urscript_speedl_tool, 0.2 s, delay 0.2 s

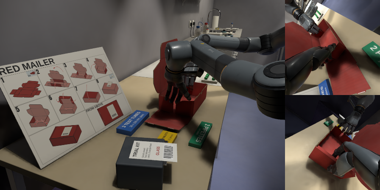R 234 363 1022, -1 100 -1, -47 -1 -88, 3, tips 16 30 124, 24 49 120, 6 50 69, -14 43 56. L 110 340 771, -26 95 -14, -32 -23 -92, 0, tips 66 -96 80, 27 -81 105, 6 -84 110, -16 -79 106. Base. Camera 404, 0 36 93, 100 1 0

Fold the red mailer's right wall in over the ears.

speedl(in_tool([0.004, -0.003, 0.001, 0.00, 0.00, 0.00]), a=5) # right
rq_move(255) # right
set_thumb([0.000, 0.000, 0.000]) # right
set_index([0.000, 0.000, 0.000]) # right
set_middle([0.000, 0.000, 0.000]) # right
set_ring([0.000, 0.000, 0.000]) # right
speedl(in_tool([0.000, 0.000, 0.000, 0.00, 0.00, 0.00]), a=5) # left
rq_move(255) # left
set_thumb([0.019, 0.010, -0.001]) # left
set_index([0.000, 0.000, 0.000]) # left
set_middle([0.000, 0.000, 0.000]) # left
set_ring([0.000, 0.000, 0.000]) # left
set_base([0.000, 0.000, 0.00])
